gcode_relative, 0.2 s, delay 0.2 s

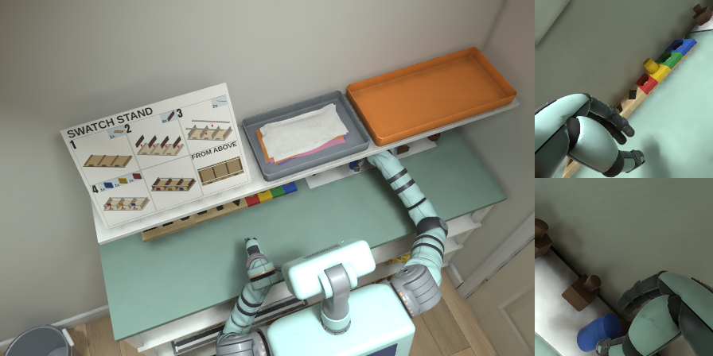R 649 -368 72, 10 0 -100, 100 0 10, 42, tips 13 11 104, 18 66 106, 4 66 105. L 417 101 103, 24 1 -97, -97 0 -24, 18, tips 13 -24 104, 18 -54 105, 3 -55 105. Base. Camera -141 199 1449, 51 -15 -85, -34 -94 -4

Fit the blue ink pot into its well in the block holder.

T1 G91 G1 X0.0 Y-0.3 Z-11.2 A0.0 B0.0 C0.0 S42.4
T2 G91 G1 X0.0 Y0.0 Z0.0 A0.0 B0.0 C0.0 S18.0
